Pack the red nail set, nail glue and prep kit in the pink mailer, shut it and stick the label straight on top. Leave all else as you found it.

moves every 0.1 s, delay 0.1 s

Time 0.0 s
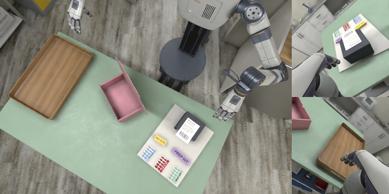C577 R416716404500600500451500413096t515488623i521606624m504606625r487607622l472604602e455700496 L593727293500600500549500587096t515512623i521394624m504394625r487393622l472396602e669727335

hold
B504500499
B515500496
B530500492
B544501489
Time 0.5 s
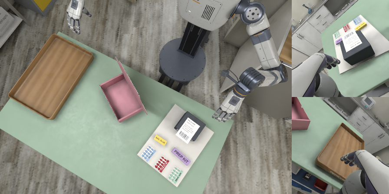C577 R415715403500600499451499413096t515488623i521606624m504606625r487607622l472604602e454701494 L591726290500600500549501587096t515512623i521394624m504394625r487393622l472396602e667727333

B555501487
B561502485
B562503484
B558503485
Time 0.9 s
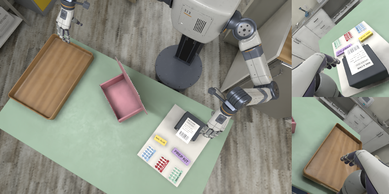C577 R402716389500600500447500415096t515488623i521606624m504606625r487607622l472604602e446701481 L573727269500600500553500585096t515512623i521394624m504394625r487393622l472396602e653727312

B551503487
B539503490
B525502493
B511501497
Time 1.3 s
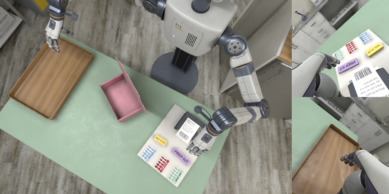C577 R391716377500600500444500417096t515488623i521606624m504606625r487607622l472604602e438700466 L557727251500600500556499583096t515512623i521394624m504394625r487393622l472396602e638727289

hold
hold
hold
hold
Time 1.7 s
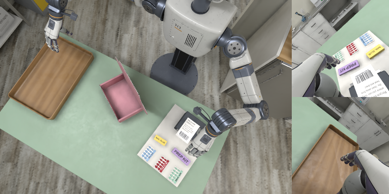C577 R391715377500600500444500417096t515488623i521606624m504606625r487607622l472604602e437700465 L557727251500600500556500583096t515512623i521394624m504394625r487393622l472396602e636727287

hold
hold
hold
R505503500500494500500t500501500r500499500l500499501 L485500502500509500500r500503500l500502501
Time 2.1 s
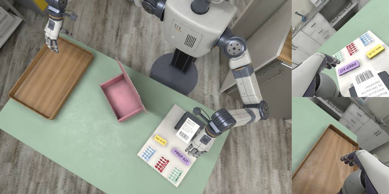C577 R391716377500600500444500417096t515488623i521606624m504606625r487607622l472604602e437701465 L557727250500600500556500583096t515512623i521394624m504394625r487393622l472396602e636727287

R509507498500487499500t500507502i500496501m500498500r500496500l500498501 L470502504501519500500t500492502i500504501m500502500r500506500l500504502
R512510497499482499500t500503501i500497501m500496500l500498501 L460503505501524500500t500496501m500505500r500504500l500503501
R513510496498479499500t500514503i500495502r500495500l500497502 L459502505501524500500t500496501i500506501r500505500l500501501
R516509495496476500500t500502500i500497500m500496500l500499501 L460502505501525500500t500497500i500505500m500505500r500504500
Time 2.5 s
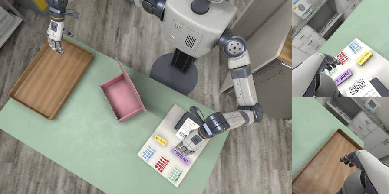C577 R394718376501600499460500408096t515492624i521603625m504604625r488603622l472602603e437703465 L545728252500600501575499567095t515507624i521398625m504397625r487398622l472399604e629728284

R518508494495475500500t500507501i500495501m500499500r500495500l500496502 L461502505501525500500t500495500i500505500m500505500r500505500l500505503
R520508492493473501500t500518502i500490502m500495501 L460502505501525501500i500504500m500505500r500504500
R520507491491471502500t500501499i500497498m500495500r500495500l500496502 L460502505501524501500t500496500i500505500m500505500r500505500l500503501
R521505489488470503500r500496500l500498501 L460502505501524501500t500496500m500505500r500505500l501504502
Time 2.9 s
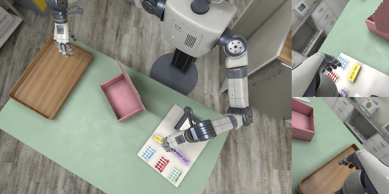C577 R402722373501600492496492400074t515506627i521590628m504600626r488598622l473596606e438708464 L529728254501600502593498537084t515502624i521405625m504403625r488404622l472403606e616728281

R522503488485470505500i500501497m500496499r500495500l500497501e502517496 L460502505501524500500t500495500i500505500m500505500r500505500l501505502
R522500487482470506500t500499499i500501499m500495500r500495500 L460502505501524500500t500496500i500504500m500505500r500504500
R522499486480471506500t500504500i500495500m500495500r500495500l500497501 L461502506501524500500t500496500i500505500m500505500r500505500l500504501
R521496485478472507500m500495500r500495500l500497501 L462502507501525501500t500496500i500504500m500505500r500505500l500504501
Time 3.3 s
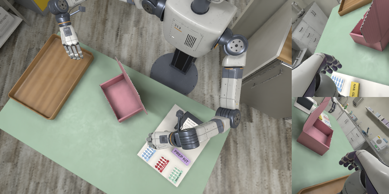C577 R411722367501596471538473411077t515500624i521592625m504594625r488592622l473593608e438715463 L513729256502600504600498504073t515497624i521411625m504409625r488410622l473408608e600726279

R521493484476473508500t500504500m500495500r500495500l500494501 L463503509500525501500t500496500i500505500m500505500r500505500l500506501
R521490485475475509500t500504500i500496500m500495500r500495500 L465503512500524500500t500496500i500505500m500505500r500504500l500504500
R521488485473476509500t500509500i500495500m500495500r500495500l500494501 L466503514501524500500t500496500i500505500m500505500r500505500l500505500
R520486486472479509500t500504500i500495500m500495500r500495500e504529476 L468504517501524500500t500496500i500505500m500505500r500505500
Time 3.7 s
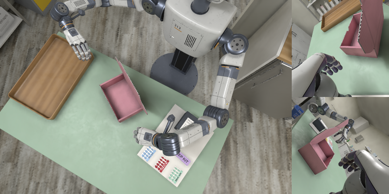C577 R420718360506581442569455444066t515506625i521586625m504588625r488585622l473587609e439727456 L498730260504600504595498469062t515493624i521416625m504415625r488416621l473415609e584722279

R518484486471481508500t500504500i500495500m500495500r500495500l500495500e505528474 L469505520501524501500t500496500i500505500m500505500r500505500l500505500
R517483488471484508500t500503500i500495500m500495500r500496500e505526473 L472505524501525500500t500496500i500505500m500505500r500505500e468483507
R516483489472486507500t500504500i500495500m500495500r500495500l500496500 L474505526501525500500t500490500i500505500m500505500r500505500l500505500e472479507
R514483491474488506500t500504500i500496500m500495500l500497500 L476506529501524500500t500496500i500504500m500505500r500505500l500504500e475478507
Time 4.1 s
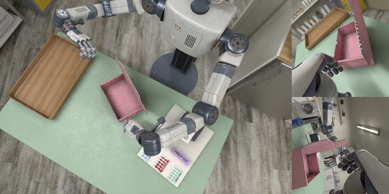C577 R427711354516554417585450484054t515511625i521579625m504581625r488580622l473581609e441738446 L486732269505600504579499438051t515488624i521422625m504421625r488422622l473420609e569716282

R512483492476490505500t500504500i500496500m500495500r500496500l500496500 L477506530501524501500t500496500i500505500m500505500r500505500l500505500e472482511
R510484494478492505500t500504500m500495500 L479506530501523501500t500496500i500504500m500505500r500504500e470488515
R508486495481494504500t500504500 L482505528501520500500e470492517
R505491498488497502500t500506499i500496499 L489503518500512500500t500495500e481494510
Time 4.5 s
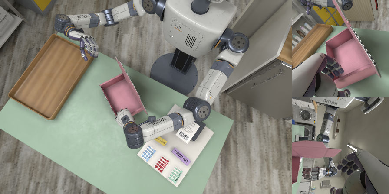C577 R432703350525526407589456511044t515516625i521575625m504575625r488576622l473577609e443746435 L477735281506600504554500416039t515481625i521428625m504428625r488427622l473426609e558708286

Rt501515497i500492498m500496499 L496501507500505500500t500492498i500505499m500502499
R501499500t500501500i500501500m499500500 Lt501486497i500508498m500504499
Ri500503501m500501500 Lt499500500i500499500m499500500
Lt499505501m500499501
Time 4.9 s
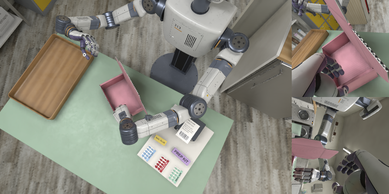C577 R433701350526520405589458516033t516524624i521571625m504573625r488575622l473577609e445748432 L476735284506600503548500412023t516471623i521434624m504431624r488428622l473426609e553707289

L499506500
L500515500
L501521500t500497500i500501500m500501500r500502500l500502500
L502520500t501492499i500504499m500502499
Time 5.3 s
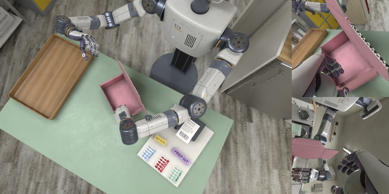C577 R433701350526520405589457515040t515520624i521574625m504575625r488575622l473577609e444748432 L475739284506600503548500412034t515478624i521429625m504429625r488428622l473426609e553708289

L501517500t500499500i500501500m500501500r500504500l500504500
L500514500t501496500i500503500m500502500
L500510500t500501500i500499500m500500501
L500505500t500494499i500502499m500501499
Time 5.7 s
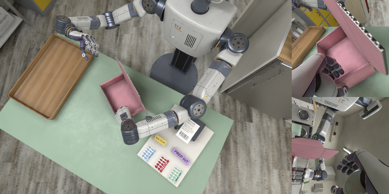C577 R433701350526520405589457515040t515520624i521574625m504575625r488575622l473577609e444748432 L476745284506600503548500412027t515473624i521431625m504431625r488432622l473430609e554712289

Lt500499500i500501500m500501500
Lt500495499i500503500m500502499
Lt500499501i500502501m500504500r500505500l500505500
Li500503501m500504500
Lt500499501i500503500m500504500r500505500l500505500
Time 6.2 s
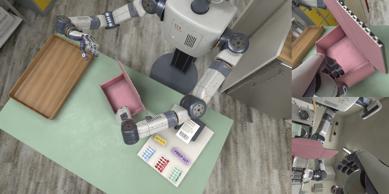C577 R433701350526520405589457515040t515520624i521574625m504575625r488575622l473577609e444748432 L476746284506600503548500412021t515469623i521434625m504433625r488433622l473431609e554713290

Lt500497500i500505500m500504500r500505500l500505500
Lt500496500i500506500m500504500r500505500l500505500
Lt500496500m500504500r500505500l500505500
Lt500497500i500505500m500504500r500505500l500505500
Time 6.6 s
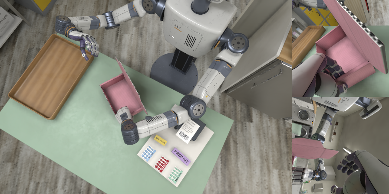C577 R433701350526520405589457515040t515520624i521574625m504575625r488575622l473577609e444748432 L476746284506600503548500412014t515467624i521438625m504438625r488440622l472438609e554713290

Lt500496500i500506500m500504500r500505500l500505500
Lt500501500i500506500m500504500r500500499l500505500
Li500501500m500504501r500499499l500505500
Li500500499m500505500
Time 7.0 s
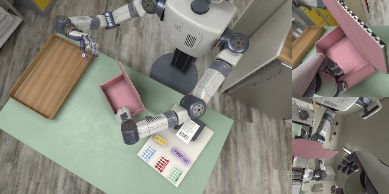C577 R433701350526520405589457515040t515520624i521574625m504575625r488575622l473577609e444748432 L476746284506600503548500412008t515466625i521443626m504443625r488444622l472444609e554713290

Lm500505500
Lt500493498i500506499m500501499
Lt500487496i500508498m500501498
Lt501482495i499510497m500502498r500501500l501501500
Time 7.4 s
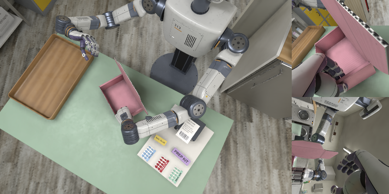C577 R433701350526520405589457515040t515520624i521574625m504575625r488575622l473577609e444748432 L476746284506600503548500412008t515467625i521444625m504446626r488442621l472447609e554713290

Lt501483495m500503498
L504500501500496500500l501502499
L511500503500490500500t501485495i500509497r500501500
L518501504500485500500
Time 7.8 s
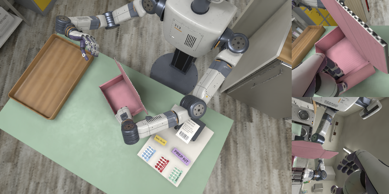C577 R433701350526520405589457515040t515520624i521574625m504575625r488575622l473577609e444748432 L476746284506600503550500413005t515465624i520446626m504445625r488443621l472447610e555714289

L521500504500483500500
L521500506500483500500
L519500507501483500500
L518500508501484500500
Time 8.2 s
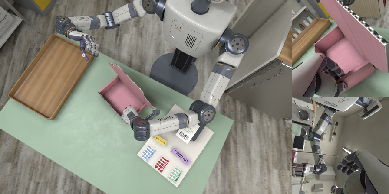C577 R433701350526520405589457515040t515520624i521574625m504575625r488575622l473577609e444748432 L484746286505600504567499426005t515465624i521445626m504445625r488444621l472447609e569722284

L518500508500484500500
L517500508500484500500e531510495
L516500508500484500500
L513501507501487500500
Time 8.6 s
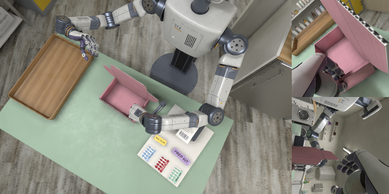C577 R433701350526520405589457515040t515520624i521574625m504575625r488575622l473577609e444748432 L491746289504600505582500443005t516465624i521445626m504445625r488444621l472447609e581728282

hold
hold
Li499510496r500501500l500501500
L500500500
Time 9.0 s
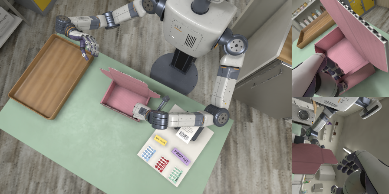C577 R433701350526520405589457515040t515520624i521574625m504575625r488575622l473577609e444748432 L494746291503600507588500453005t516465624i521445626m504445625r488444621l472447609e587730282

Lt501489496i499508497m500502499
Lt500496499i500502499m500501500r500499500l500500499
Lt500501500i500499500m500499500r500498500l500499500
Lt500503500i500497500m500497500r500496500l499498500
Lt500505500i500495500m500495500r500494500l500496500
Lt500509500i500486500m500490500r500491500l500485500
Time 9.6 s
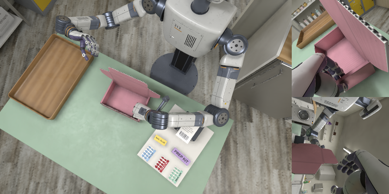C577 R433701350526520405589457515040t515520624i521574625m504575625r488575622l473577609e444748432 L494746291503600507588500453010t516468625i521443626m504443625r488442621l472446609e587730281

Lt500506500i500490500l501487500
Lt500502500m500494500
Li500500499l500496500
Lr500499500l500498500
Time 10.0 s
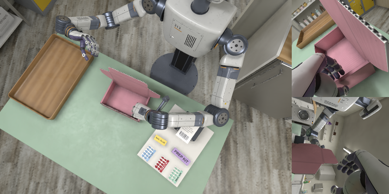C577 R433701350526520405589457515040t515520624i521574625m504575625r488575622l473577609e444748432 L494746291503600507588500453025t516474625i521433625m504434625r488434621l472432609e587730281

L500498500t500501500i500499500m500498500r500497500l500497500
L500486500
L500473498499499500500t499504500i500495500m500495500r500495500l500495500
L503471490499495500500
L507479481500490500500t500505500i500495500m500495500r500496500l500495500
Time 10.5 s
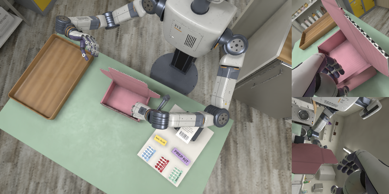C577 R433701350526520405589457515040t515520624i521574625m504575625r488575622l473577609e444748432 L494739290503600506589500454030t515476625i521430625m504430625r488430621l473428609e586727281

L510489472500486500500t500504500i500496500m500496500r500496500l500496500
L512494467500483500500t500505500i500496500m500495500r500495500l500496500
L513497464500482500500t500505500i500496500m500496500r500495500l500496500
L513498464500482500500t500505500i500496500m500496500r500496500l500496500
